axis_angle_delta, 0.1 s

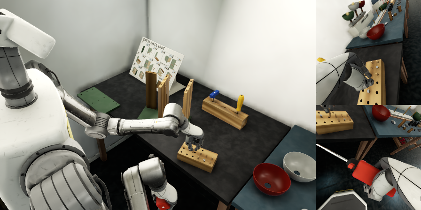R 372 -86 827, -30 25 -92, 76 -52 -39, 0, tips 17 40 129, 24 57 132, 6 49 131, -11 58 130. L 651 60 851, 0 0 -100, -88 48 0, 0, tips 17 -41 134, 17 -61 135, 7 -47 74, -10 -45 66. Base. Camera 96 -550 1736, 40 68 -61, 87 -50 0

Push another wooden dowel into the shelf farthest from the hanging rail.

right position: 0.0 0.0 0.1; rotation: 0.16 -0.99 -0.02 0.2; thumb: -0.7 2.0 -0.7; index: -0.2 -1.3 -0.5; middle: 0.0 0.0 -0.1; ring: 0.0 -0.2 -0.1
left position: 0.9 1.8 3.9; rotation: 0.10 0.08 0.99 0.5; thumb: 0.1 -0.3 -0.1; index: 0.1 0.2 -0.1; middle: 0.0 0.0 0.0; ring: 0.0 0.0 0.0
base: 0.0 0.0 0.0
